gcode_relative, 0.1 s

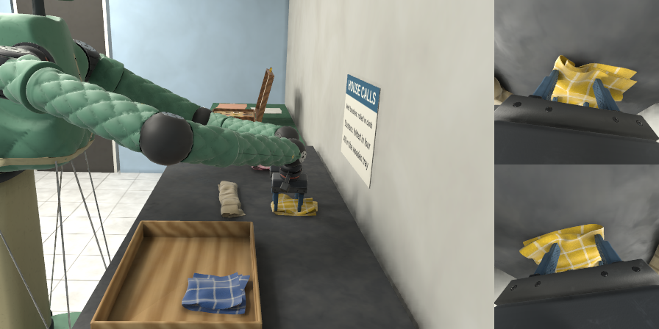R 859 -92 868, 0 24 -97, -100 3 1, 66. L 858 -9 868, 0 -24 -97, 100 -3 1, 66. Base. Camera 720 -1458 1431, 0 96 -29, 100 1 2

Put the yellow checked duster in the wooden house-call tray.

T1 G91 G1 X2.9 Y-0.1 Z2.6 A0.3 B0.1 C-0.4 S66.4
T2 G91 G1 X3.6 Y0.0 Z2.2 A0.0 B0.1 C-0.4 S66.2
